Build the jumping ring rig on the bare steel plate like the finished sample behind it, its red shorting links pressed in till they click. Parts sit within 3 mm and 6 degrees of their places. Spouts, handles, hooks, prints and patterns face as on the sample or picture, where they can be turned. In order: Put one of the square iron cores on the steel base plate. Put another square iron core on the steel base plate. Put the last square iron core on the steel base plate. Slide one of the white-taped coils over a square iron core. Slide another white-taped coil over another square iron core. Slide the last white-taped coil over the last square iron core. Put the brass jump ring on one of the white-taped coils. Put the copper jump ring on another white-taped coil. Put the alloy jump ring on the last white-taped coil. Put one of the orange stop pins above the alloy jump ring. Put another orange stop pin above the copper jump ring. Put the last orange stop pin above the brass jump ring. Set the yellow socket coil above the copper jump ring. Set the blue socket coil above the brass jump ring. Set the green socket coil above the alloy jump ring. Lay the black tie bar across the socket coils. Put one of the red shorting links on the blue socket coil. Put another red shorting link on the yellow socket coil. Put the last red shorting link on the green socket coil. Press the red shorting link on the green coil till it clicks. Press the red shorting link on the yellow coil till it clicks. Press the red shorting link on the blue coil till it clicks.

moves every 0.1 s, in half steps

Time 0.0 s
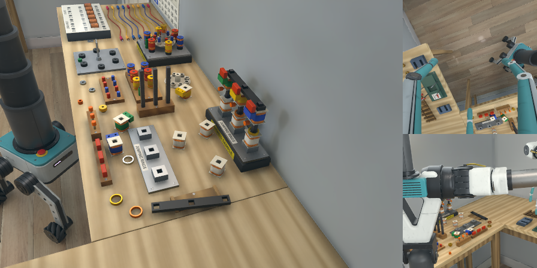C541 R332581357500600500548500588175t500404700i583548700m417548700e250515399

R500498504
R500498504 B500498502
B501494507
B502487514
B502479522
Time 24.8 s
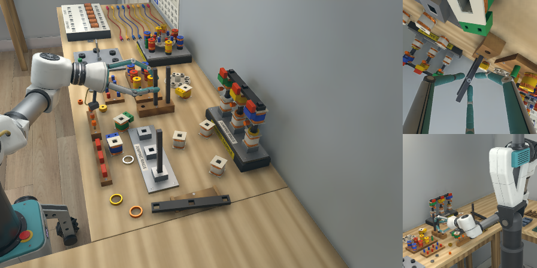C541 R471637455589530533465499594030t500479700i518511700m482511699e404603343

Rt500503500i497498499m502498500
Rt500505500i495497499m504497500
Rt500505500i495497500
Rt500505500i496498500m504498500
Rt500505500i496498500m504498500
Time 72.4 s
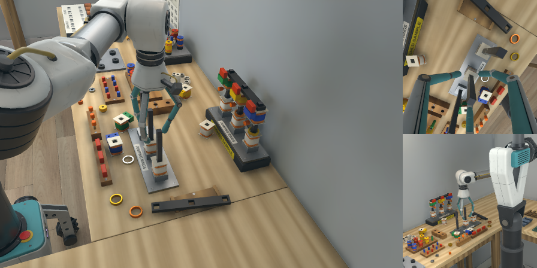C541 R475637404499600501404499470050t500469699i527516699m473516700e444556318

R498374502498540500500
R506386508498542500500
R514408514498544500500
R530442522498546500500
R542474532500546500500
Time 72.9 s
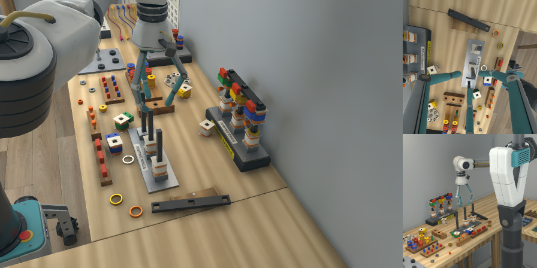C541 R478615405500600500400500501050t500469699i527516699m473516700e448549319

R558512544500546500500
R570542552500544500500
R576564558500544500500
R580578560498544498500
R578584560500544498500
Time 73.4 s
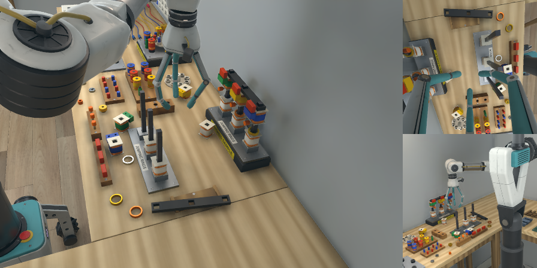C541 R492624416498600500406498534050t500469699i527516699m473516700e451554334

R580584560500542496500
R580584558500542496500
R576580556500540496500t500499500i501500500m499501500
R562566546500534496500
R544548534500524496500t500499500
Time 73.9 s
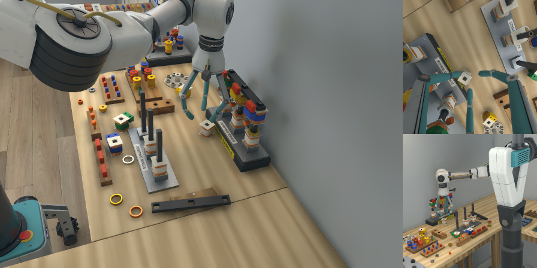C541 R509642428498600500421499561051t500468699i528516699m472516700e451560357

R524526518
R510510508500506498500
hold
hold
hold
hold
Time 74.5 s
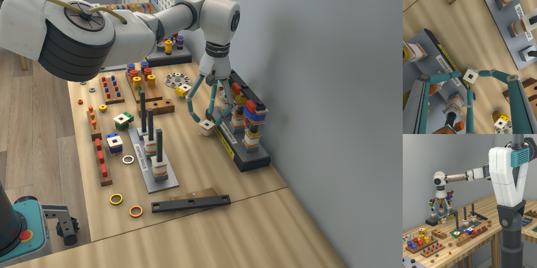C541 R513646430499600500424500565052t500468699i528516699m472516700e451560363

hold
R496516502
R496532502
R494546502500498498500
R496542500
R496528500
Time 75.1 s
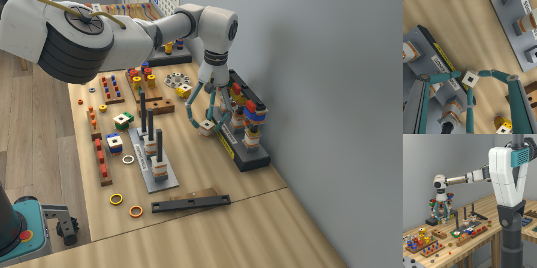C541 R512652430500600500424500565052t500468699i528516699m472516700e450563365

hold
hold
Rt500502500i498499500m502498500
Rt500504500i496498500m504497500
Rt500504500m504497500
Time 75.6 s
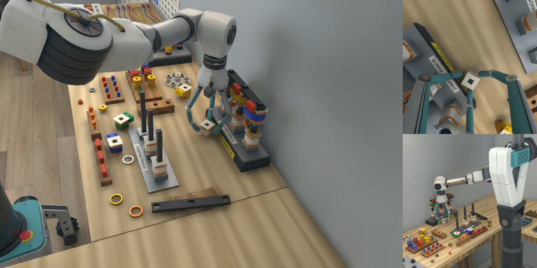C541 R513654430500600500424500565045t500471699i525514699m475514700e449563365

Rt500504500i496498500m505498500
Rt500504500i496498500m505498500
Rt500504500m504498500
Rt500504500i501501500m500500499
Rt500504500i501501500m500500499
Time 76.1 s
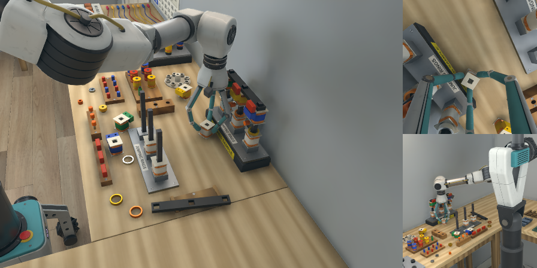C541 R513654430500600500424500565038t500478699i524514699m477513699e449563365

Rt500504500
Rt500504500m500501500
Rt500500501
Rt500502499i495497499m505497499
Rt500505498i492495498m508495498
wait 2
